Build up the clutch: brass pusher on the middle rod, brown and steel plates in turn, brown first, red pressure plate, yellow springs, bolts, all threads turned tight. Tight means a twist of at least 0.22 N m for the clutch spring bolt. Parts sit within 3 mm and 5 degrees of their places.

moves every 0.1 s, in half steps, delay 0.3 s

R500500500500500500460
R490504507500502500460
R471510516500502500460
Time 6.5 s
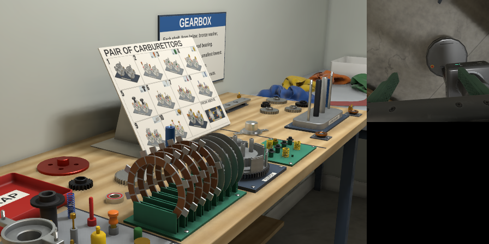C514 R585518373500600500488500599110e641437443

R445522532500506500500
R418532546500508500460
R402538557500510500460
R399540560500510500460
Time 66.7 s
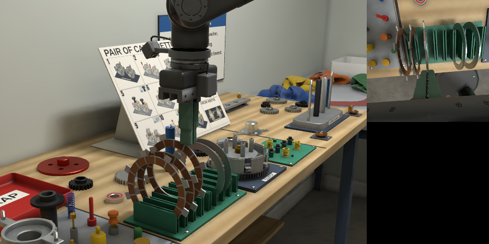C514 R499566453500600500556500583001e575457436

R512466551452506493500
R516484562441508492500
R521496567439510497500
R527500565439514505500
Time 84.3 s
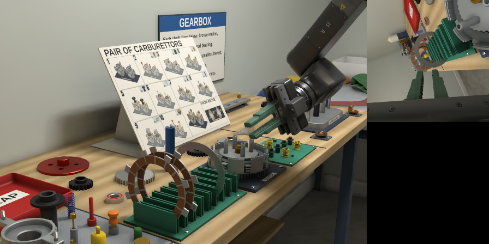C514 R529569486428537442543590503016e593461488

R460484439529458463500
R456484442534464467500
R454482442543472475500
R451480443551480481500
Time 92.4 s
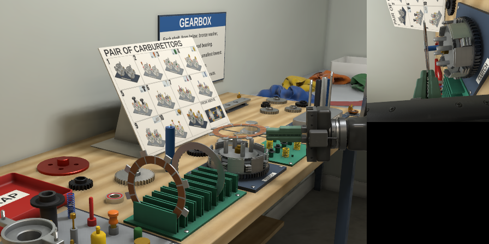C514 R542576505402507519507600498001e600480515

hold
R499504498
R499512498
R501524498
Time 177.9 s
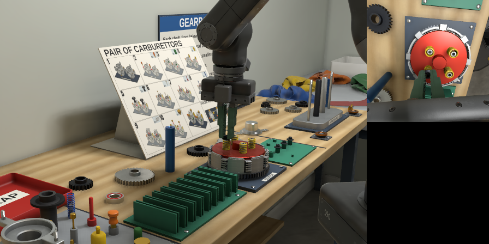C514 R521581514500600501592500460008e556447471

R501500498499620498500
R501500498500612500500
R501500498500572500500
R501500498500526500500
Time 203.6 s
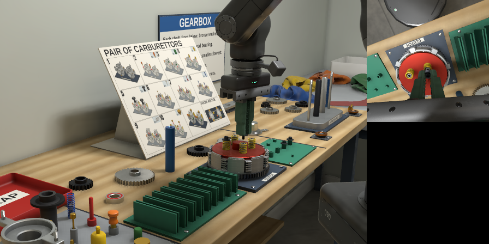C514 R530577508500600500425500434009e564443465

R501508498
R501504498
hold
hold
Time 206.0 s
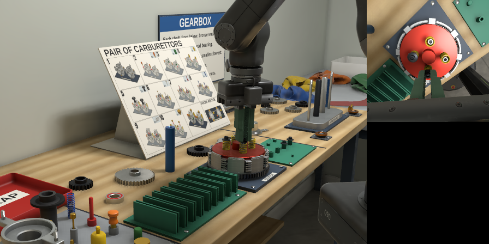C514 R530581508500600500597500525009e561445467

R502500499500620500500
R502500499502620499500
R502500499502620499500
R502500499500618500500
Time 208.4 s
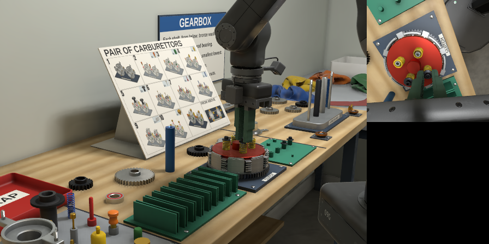C514 R530581508500600500568500427014e561445467

R502498499500382500500
R502498499500382500500
R501500498500380500500
R501500498500380500500
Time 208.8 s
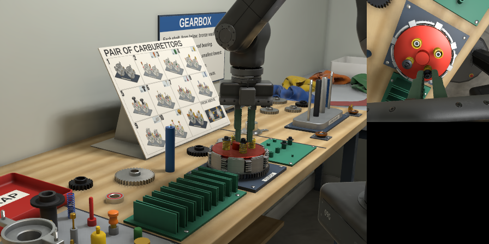C514 R530581508500600500600500508014e561445468

R499498498500380500500
R500498500500380500500
R502500499500380500500
R501500498500382500500
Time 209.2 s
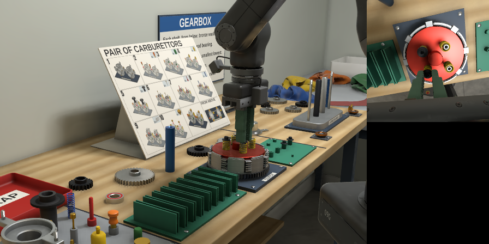C514 R530581508500600500565500576014e561445468

R501500498500382500500
R499498498501380502500
R500498500501380502500
R502500499500380500500
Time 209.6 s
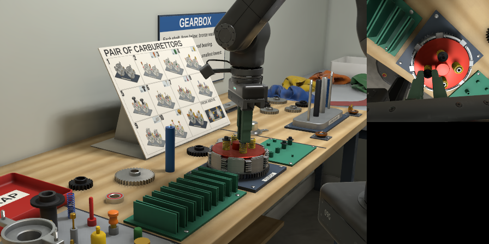C514 R530581508500600500470500596014e561445468

R501500498500390500486
R501498498500430500500
hold
hold
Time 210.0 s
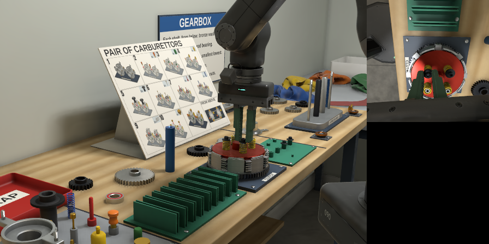C514 R530581508500600500407500537014e561445468

hold
hold
R501500498500508500500
R501500498500550500500
R501500498500594500500
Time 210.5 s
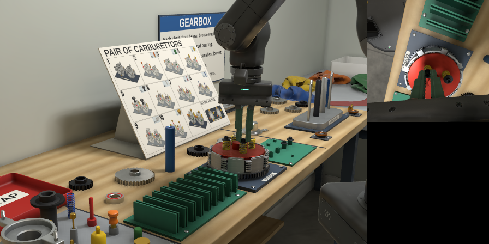C514 R530581508500600500401500517008e561445468

R501500498500614500500
R501500498500620500500
R502500499500620500500
R502500499500620500500
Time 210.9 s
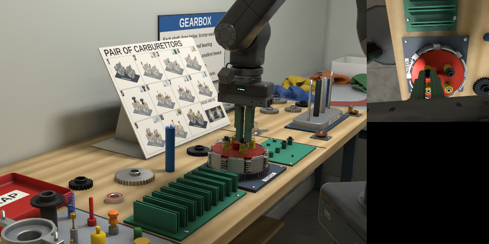C514 R530581508500600500420500560008e561445468

R502500499500620500500
R502500499499618498500
R502500499499618498500
R502500499500620500500
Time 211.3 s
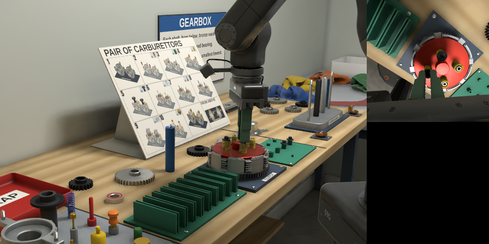C514 R530581508500600500486500599008e561445467

R502500499502620499500
R502500499500620500500
R502500499500620500500
R502500499500620500500
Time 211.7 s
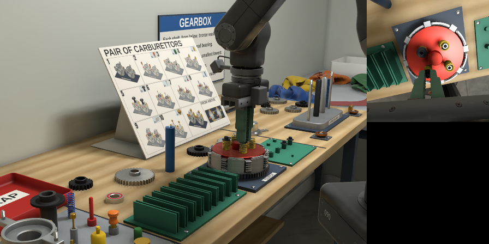C514 R530581508500600500576500564008e561445467

R502500499500618500500
R502500499500618500500
R502500501500620500500
R502500499499620498500
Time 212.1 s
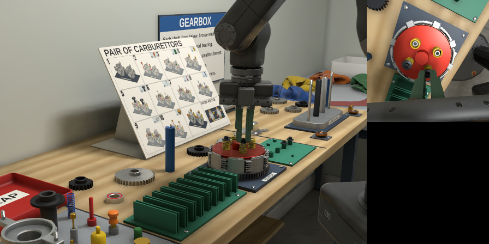C514 R530581508500600500598500480008e561445467

R502500499499620498500
R504500499502620499500
R504500499502620499500
R504500499500610500500
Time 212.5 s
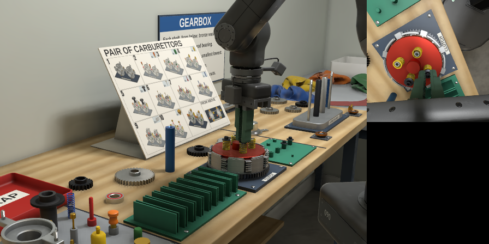C514 R530581508500600499546499411008e561445468

R504500499500570500500
hold
R504500499499504498500
hold
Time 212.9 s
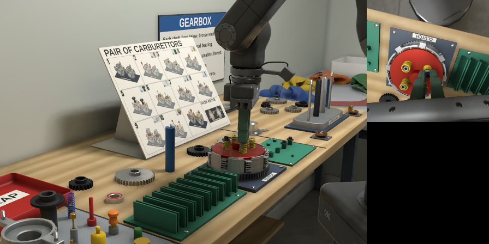C514 R530581508499600500466500406008e561445468

hold
R502498499500500500500
hold
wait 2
R502498499500500500500
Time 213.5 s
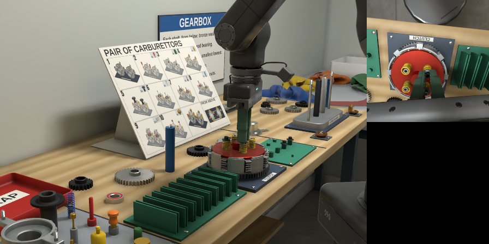C514 R530581508500600499461499408008e561445468

hold
hold
hold
R502498499500500500510
R502498499500500500506
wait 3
R499500498
hold
R501500498502466499500
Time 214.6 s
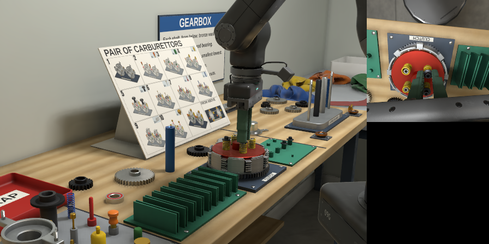C514 R530581508500600499460499408014e561445468

R504500499502418499500
R504500499500390500500
R501498498500382500500
R499498498500380500500
R501500498500380500500
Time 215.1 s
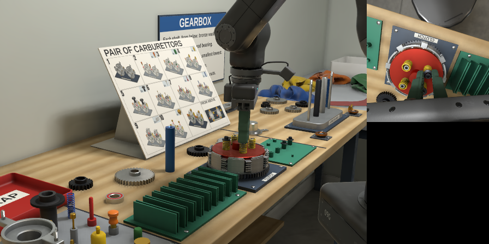C514 R530581508500600500488500401014e561445468

R502500499500380500500
R502498499500380500500
R499498498500382500500
R499500498500382500500
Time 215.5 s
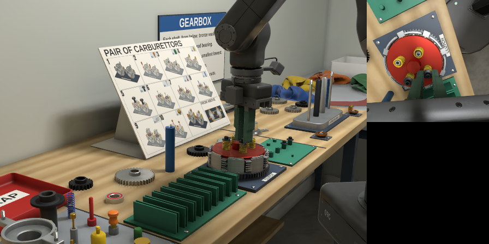C514 R530581508500600500570500429014e561445468

R501500498500380500500
R502498499500380500500
R502498499500380500500
R501500498500380500500
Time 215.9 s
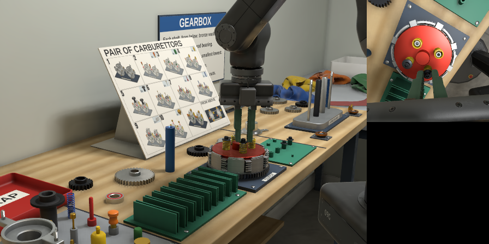C514 R530581508500600500600500510014e561445468

R501500498500382500500
R499500498500382500500
R500498500500380500500
R501498498500380500500
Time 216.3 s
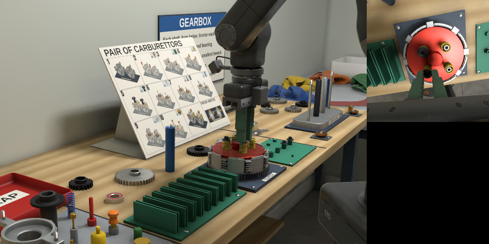C514 R530581508500600500554500584014e561445468

R501498498500380500500
R501500498500380500500
R500500500501380502500
R500500500501382502486
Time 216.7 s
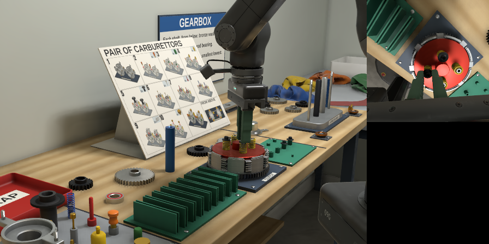C514 R530581508500600500468500595014e561445468

R502498499502412499500
R501498498502460499500
hold
hold
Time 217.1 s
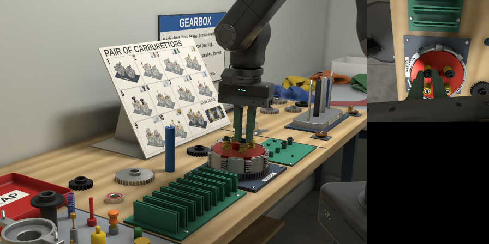C514 R530581508500600500406500534014e561445468

R503500497500532500500
R503500497498580501500
R501500498498610501500
R501500498500620500500
